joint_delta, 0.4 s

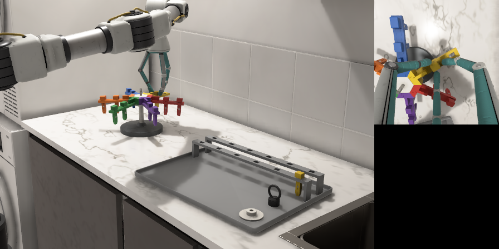R joints 100 8 -93 47 -82 91 -96, 675 42 125, 1 4 -100, 72 -70 -2, 27, tips 0 -20 199, 17 10 199, -16 10 199. Torso joints 352. Base. Camera -357 -1445 588, 59 75 -31, 79 -62 0

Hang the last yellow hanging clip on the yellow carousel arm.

R513504505501505514498505t500498500i503501501m497501500 B500500500
